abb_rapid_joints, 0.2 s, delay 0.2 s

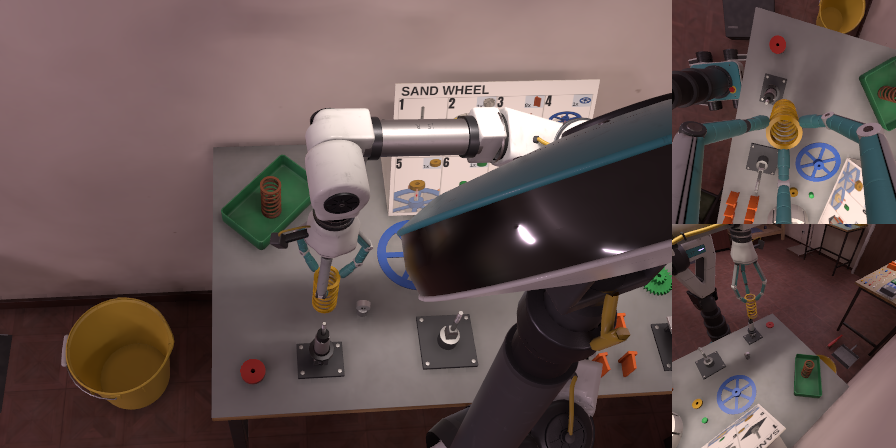R joints 122 32 -92 106 -64 97 -71, 405 -35 303, 0 0 -100, 82 -57 0, 39, tips 0 -26 199, 23 14 199, -23 13 199. Torso joints 311. Base. Camera -70 229 1415, 44 -25 -87, -40 -91 6
MoveAbsJ [122.2,32.2,-91.6,105.6,-63.6,96.6,-70.7], vmax, fine, tool0;
g_MoveTo 39.3;
Set_thumb [0.0,-25.9,199.0];
Set_index [22.6,13.6,199.0];
Set_middle [-22.6,12.7,199.1];
Set_torso [311.2];
Set_base [0.0,0.0,0.0];

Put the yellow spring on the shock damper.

MoveAbsJ [122.6,31.0,-91.0,109.7,-62.1,94.7,-65.6], vmax, fine, tool0;
g_MoveTo 24.4;
Set_thumb [0.0,-20.0,197.5];
Set_index [13.6,7.9,196.5];
Set_middle [-11.9,6.4,196.1];
Set_base [0.0,-0.2,0.0];
